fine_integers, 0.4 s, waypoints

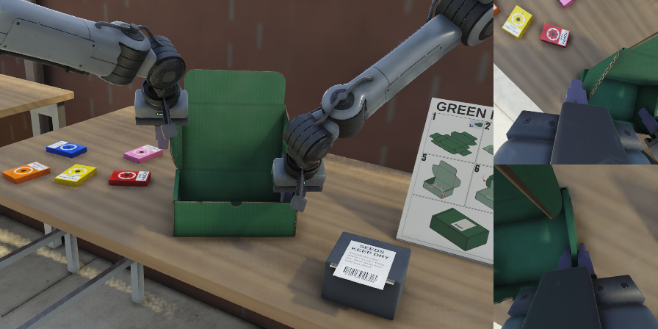R 313 -63 52, 51 -7 -86, -12 -99 1, 14. L 392 191 165, 50 -5 -86, -10 -100 0, 0. Base. Camera -575 251 525, 90 -22 -39, -22 -98 5
31328,-6286,5162,29811,-1680,8217,1361,39220,19122,16528,30055,-1506,8179,0,0,0,0

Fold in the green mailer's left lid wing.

31214,-6229,4693,29849,-1397,8148,1000,38569,13872,16536,30018,-1443,8184,0,40,28,5
